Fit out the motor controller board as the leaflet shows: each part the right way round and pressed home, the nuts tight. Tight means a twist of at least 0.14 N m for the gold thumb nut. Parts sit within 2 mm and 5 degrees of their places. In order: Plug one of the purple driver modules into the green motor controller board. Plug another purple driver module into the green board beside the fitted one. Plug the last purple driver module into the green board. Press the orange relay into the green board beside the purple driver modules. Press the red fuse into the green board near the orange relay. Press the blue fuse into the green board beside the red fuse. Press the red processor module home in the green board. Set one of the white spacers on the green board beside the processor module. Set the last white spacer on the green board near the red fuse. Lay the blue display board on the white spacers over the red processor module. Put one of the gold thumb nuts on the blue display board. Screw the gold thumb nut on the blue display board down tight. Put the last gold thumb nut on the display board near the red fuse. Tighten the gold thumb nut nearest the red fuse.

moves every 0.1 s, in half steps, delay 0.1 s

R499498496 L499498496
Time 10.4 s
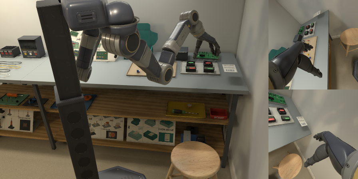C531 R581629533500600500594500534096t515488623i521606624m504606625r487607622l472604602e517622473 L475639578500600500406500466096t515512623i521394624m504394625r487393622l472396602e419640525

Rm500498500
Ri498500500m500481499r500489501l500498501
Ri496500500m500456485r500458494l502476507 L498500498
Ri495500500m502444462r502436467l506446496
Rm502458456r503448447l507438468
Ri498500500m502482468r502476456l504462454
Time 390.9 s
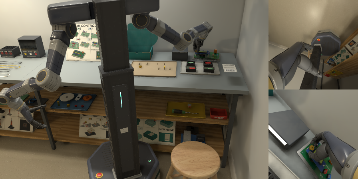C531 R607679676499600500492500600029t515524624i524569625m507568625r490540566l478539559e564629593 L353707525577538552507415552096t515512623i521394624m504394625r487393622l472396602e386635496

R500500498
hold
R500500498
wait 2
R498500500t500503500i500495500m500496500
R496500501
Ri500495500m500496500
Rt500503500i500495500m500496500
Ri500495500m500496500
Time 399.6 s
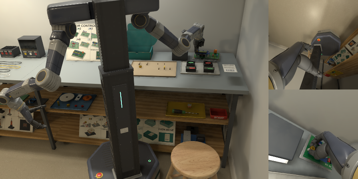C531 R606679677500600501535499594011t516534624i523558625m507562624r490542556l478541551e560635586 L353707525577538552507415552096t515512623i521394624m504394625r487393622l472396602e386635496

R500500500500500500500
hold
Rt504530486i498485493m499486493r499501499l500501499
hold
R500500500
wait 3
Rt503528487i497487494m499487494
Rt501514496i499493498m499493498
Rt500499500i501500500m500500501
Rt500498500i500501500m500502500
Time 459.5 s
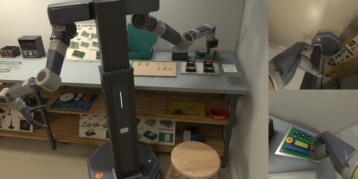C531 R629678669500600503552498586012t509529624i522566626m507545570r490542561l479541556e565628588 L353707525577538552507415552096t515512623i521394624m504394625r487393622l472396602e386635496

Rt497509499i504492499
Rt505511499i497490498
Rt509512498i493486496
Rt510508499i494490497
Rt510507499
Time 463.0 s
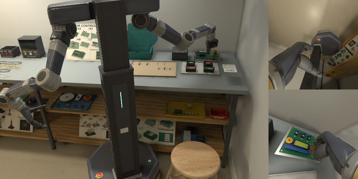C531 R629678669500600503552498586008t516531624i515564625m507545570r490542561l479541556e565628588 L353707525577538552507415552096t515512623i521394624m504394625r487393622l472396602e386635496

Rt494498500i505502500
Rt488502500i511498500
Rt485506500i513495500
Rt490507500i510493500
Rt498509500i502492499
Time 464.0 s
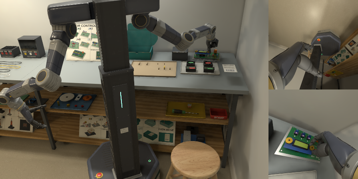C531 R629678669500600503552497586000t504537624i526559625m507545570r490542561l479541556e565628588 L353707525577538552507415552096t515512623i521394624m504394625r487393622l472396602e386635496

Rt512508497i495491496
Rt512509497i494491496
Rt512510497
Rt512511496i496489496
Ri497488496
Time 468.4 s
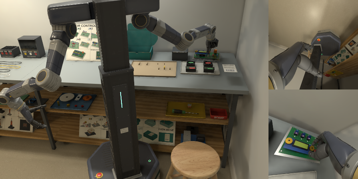C531 R629678670500600503552498586014t515527624i515567626m506544573r490540566l478539560e565628588 L353707525577538552507415552096t515512623i521394624m504394625r487393622l472396602e386635496

Rt500505500i500494500m500500501
Rt500505500i500494500
Rt500505500i500493500
Rt500502499i500497499
Rt500506498i501493498m500500499r500500499l500500499
Rt501511497i502489496m500500497r500500497l501500497
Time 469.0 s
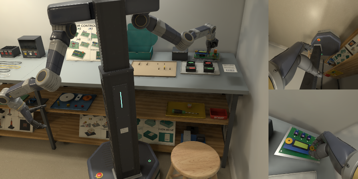C531 R629678670500600503552497586008t515530625i515562626m506544574r490540566l478539560e565628588 L353707525577538552507415552096t515512623i521394624m504394625r487393622l472396602e386635496

Rt501513497i502488496
Rm500500497r500500497l501501497
Ri502488496m500500497r500500497l501501497
Rm500500497
Rm500500497r500500497l500500498
Rm500500497r500500497l500500498
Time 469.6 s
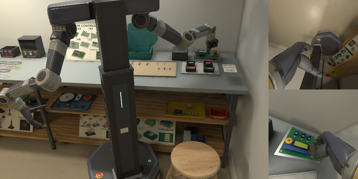C531 R629678670500600503552498586007t515531625i516561626m506544569r491540561l479540555e565628588 L353707525577538552507415552096t515512623i521394624m504394625r487393622l472396602e386635496

hold
Rt501512496m500500497r499501498l500501498
hold
Rm500500497r500501498
hold
Rm500501498r500501499l500501499
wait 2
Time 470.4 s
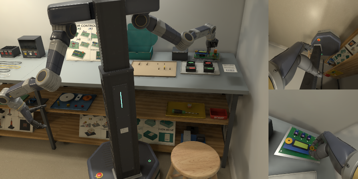C531 R629678670500600503552498586008t515531624i516561626m506545563r490542556l478542551e565628588 L353707525577538552507415552096t515512623i521394624m504394625r487393622l472396602e386635496

Rr500501499
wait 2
Rt501509497i502491497m500500501r500500501l500500501
Rt500498500i500502500m500500502r500499502
Rt499495500i500505500m500500503r500499503l500499502
Rt495496500i504504500l501499502
Rt490500500i509500500m500500502r500500502l501499502
Rt487505500i512495500m500500502r500500502
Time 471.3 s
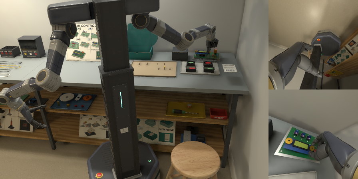C531 R629678670500600503552498586014t513527624i518565626m506545566r490541559l478541553e565628588 L353707525577538552507415552096t515512623i521394624m504394625r487393622l472396602e386635496

Rt489507500i511493500l500500501
Rt497508500i504492499m500500502l500500501
Rt505511499i497490498r500500501l500500501
Rt510513498i493486496
Rt511508499i493488497
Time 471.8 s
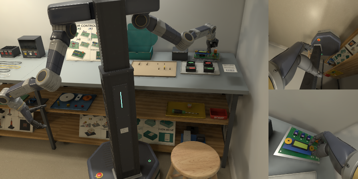C531 R630678670501600503552497585000t503536624i528556625m506545569r490541561l478541555e565628588 L353707525577538552507415552096t515512623i521394624m504394625r487393622l472396602e386635496

Ri495491497r500500501l500500501
Rt510507499m500500501
Rt511508498i495491496
Rt512508497i494491495
Rt513509497
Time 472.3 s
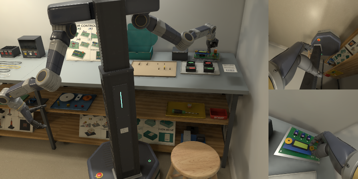C531 R629678670500600503552497586002t505534624i524558626m506545569r490541562l478540556e565628588 L353707525577538552507415552096t515512623i521394624m504394625r487393622l472396602e386635496

Rt513510497i495489496
Rt511512496
Rt510513496i498488496
Rt505500500i498500500
Rt503497500i498503500
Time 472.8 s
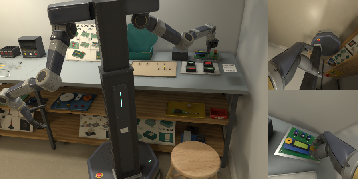C531 R629678670500600503552498586008t514531624i516561626m506545570r490541562l478541556e565628588 L353707525577538552507415552096t515512623i521394624m504394625r487393622l472396602e386635496

Rt502495500i499505500
Rt498497499i501503499
Rt492499500i507501500
Rt487504500i512497500
Rt486507500i513494500
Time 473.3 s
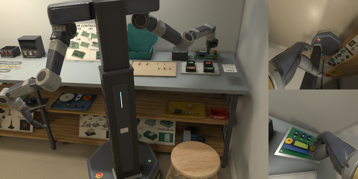C531 R629678670500600503552498586014t511527624i520565626m506545570r490541562l478541556e565628588 L353707525577538552507415552096t515512623i521394624m504394625r487393622l472396602e386635496

Rt492508499i507493499
Rt501510499i500491498
Rt508512499i494487497
Rt510512499i493485496
Rt510507499i495491497
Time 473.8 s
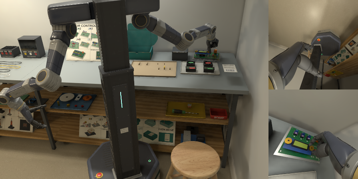C531 R629678669500600503552497585000t503536624i527556625m506545570r490541562l478541556e565628588 L353707525577538552507415552096t515512623i521394624m504394625r487393622l472396602e386635496

Rt510507499
Rt511507498i495491496
Rt512508498i495491496
Rt513509497i494491496
Rt513510497i494490496
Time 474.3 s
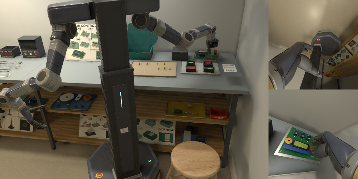C531 R629678670500600503552497586003t506534624i524558626m506545570r490541562l478541556e565628588 L353707525577538552507415552096t515512623i521394624m504394625r487393622l472396602e386635496

Rt512511496
Rt511512496i497488496
hold
Rt504498500i498502500
Rt502496500i499505500
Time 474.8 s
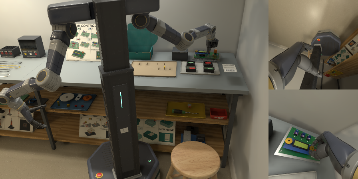C531 R629678670500600503552498586008t515531625i515561626m506545570r490541562l478541556e565628588 L353707525577538552507415552096t515512623i521394624m504394625r487393622l472396602e386635496

Rt500496500i500504500
Rt494498500i505502500
Rt488501500i510499500
Rt485505500i513495500
Rt490508499i510493499
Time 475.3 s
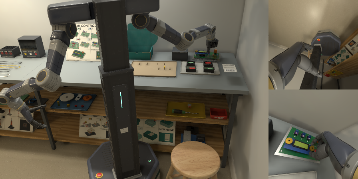C531 R629678670500600503552498586013t508527625i522564626m506545570r490541562l478541556e565628588 L353707525577538552507415552096t515512623i521394624m504394625r487393622l472396602e386635496

Rt498509500i503492499
Rt506511499i496489497
Rt510512498i493485496
Rt511508499i494489497
Ri495491497
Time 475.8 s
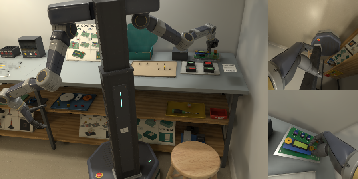C531 R629678669500600503552497585000t504536624i527556626m506545570r490541562l478541556e565628588 L353707525577538552507415552096t515512623i521394624m504394625r487393622l472396602e386635496

Rt511507498i495491496
Ri495491496
Rt512509497i495491496
Rt512510497i495490496
Rt512511496i495489495
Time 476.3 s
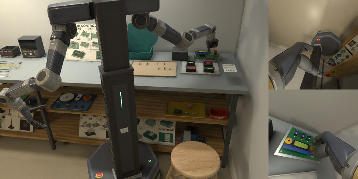C531 R629678670500600503552498586005t507533624i522559626m506545570r490541562l478541556e565628588 L353707525577538552507415552096t515512623i521394624m504394625r487393622l472396602e386635496

Rt511512496
Ri499488496
Rt504500500i499501500
Rt502497500i499504500
Rt502496500i499504500
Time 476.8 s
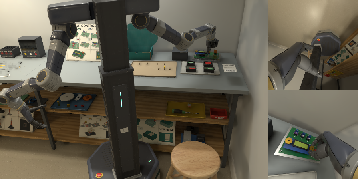C531 R629678670500600503552498586009t515530625i516562626m506545570r490541562l478541556e565628588 L353707525577538552507415552096t515512623i521394624m504394625r487393622l472396602e386635496

Rt497497500i502503500
Rt491500500i508500500
Rt486504500i513496500
Rt487507500i512494500
Rt494508499i506492499
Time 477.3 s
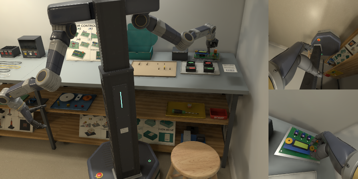C531 R629678670500600503552498586010t505529625i526563626m506545570r490541562l478541556e565628588 L353707525577538552507415552096t515512623i521394624m504394625r487393622l472396602e386635496

Rt503510499i498490498
Rt509512498i493486496
Rt511508500
Rt510507499i495491497
Rt510507499
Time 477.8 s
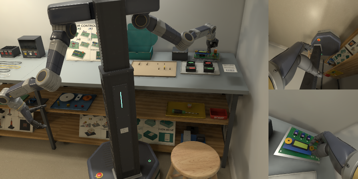C531 R629678669500600503552497586000t504536624i526557626m506545570r490541562l478541556e565628588 L353707525577538552507415552096t515512623i521394624m504394625r487393622l472396602e386635496

Rt511508498i495491496
Rt512508498i495491496
Rt512509497i494490496
Rt512510497
Rt512512496i496489496
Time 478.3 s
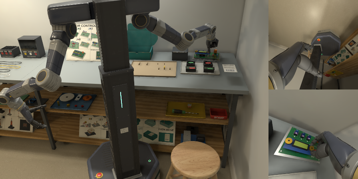C531 R629678670500600503552498586005t508532625i520560626m506545570r490541562l478541556e565628588 L353707525577538552507415552096t515512623i521394624m504394625r487393622l472396602e386635496

hold
Rt506500500i497501500
Rt503498500i498503500
Rt503496499i499505499
Rt499496499i500503499
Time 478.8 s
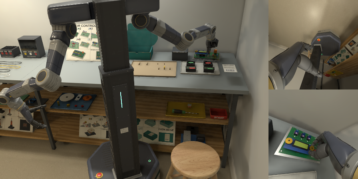C531 R629678670500600503552498586010t516529625i515563626m506545570r490541562l478541556e565628588 L353707525577538552507415552096t515512623i521394624m504394625r487393622l472396602e386635496

Rt493498500i506501500
Rt487502500i511498500
Rt486506500i513494500
Rt491508500i509493500
Rt499510500i501491499
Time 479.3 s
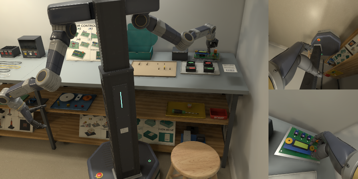C531 R629678670500600503552498586009t503530624i528562626m506545570r490541562l478541556e565628588 L353707525577538552507415552096t515512623i521394624m504394625r487393622l472396602e386635496

Rt507512499i495488497
Rt510512498i492485496
Rt511507499i495491497
hold
Rt511507498i496491496
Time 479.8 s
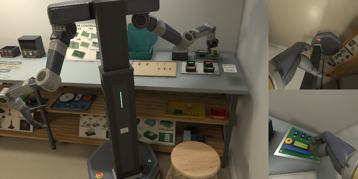C531 R629678670500600503552497586000t504536624i526557626m506545570r490541562l478541556e565628588 L353707525577538552507415552096t515512623i521394624m504394625r487393622l472396602e386635496

Rt512508498i495491496
Rt512509497i494491496
Rt513510497
Rt512511496i495489495
Rt511512496i497488496
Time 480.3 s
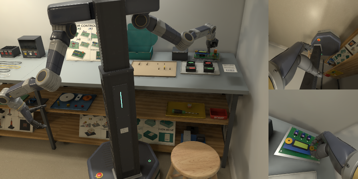C531 R629678670500600503552498586006t510532625i520560626m506545570r490541562l478541556e565628588 L353707525577538552507415552096t515512623i521394624m504394625r487393622l472396602e386635496

Rt509513496
Rt504499500i499501500
Rt502496500i499504500
Rt500495500i499504500
Rt496497500i504503500
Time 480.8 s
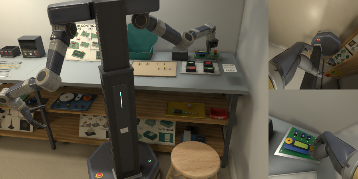C531 R629678670500600503552498586011t517528625i515563626m506545570r490541562l478541556e565628588 L353707525577538552507415552096t515512623i521394624m504394625r487393622l472396602e386635496

Rt489501500i509500500
Rt486505500i514496500
Rt487507500i511493500
Rt496509500i505492499
Rt505511499i497489498
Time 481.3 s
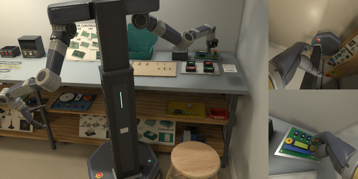C531 R629678670500600503552497586007t501531625i530561626m506545570r490541562l478541556e565628588 L353707525577538552507415552096t515512623i521394624m504394625r487393622l472396602e386635496

Rt510513498i493485496
Rt511508499i493487496
Rt510507499
Rt511507498i495491496
Ri494491496
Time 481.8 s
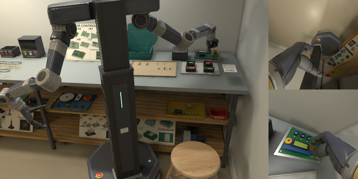C531 R629678670500600503552497586000t504536625i526556626m506545570r490541562l478541556e565628588 L353707525577538552507415552096t515512623i521394624m504394625r487393622l472396602e386635496

Rt512508497
Rt512510497i494490496
Rt512511496
Rt511512496i496489495
Rt510513496
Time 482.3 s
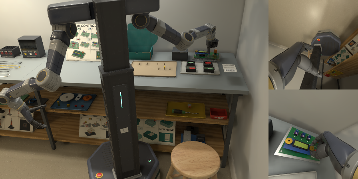C531 R629678670500600503552498586007t511531624i519560626m506545570r490541562l478541556e565628588 L353707525577538552507415552096t515512623i521394624m504394625r487393622l472396602e386635496

Rt505500500i498501500
Rt503497500i499503500
Rt502496500i499504500
Rt498497499i501503499
Rt492499500i507501500
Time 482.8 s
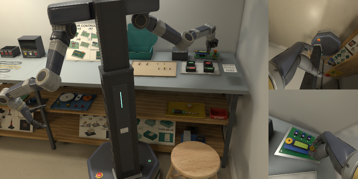C531 R629678670500600503552498586012t516528625i515564626m506545570r490541562l478541556e565628588 L353707525577538552507415552096t515512623i521394624m504394625r487393622l472396602e386635496

Rt486503500i512497500
Rt486506500i513494500
Rt492508500i507493500
Rt502510499i500491498
Rt508512499i494487497
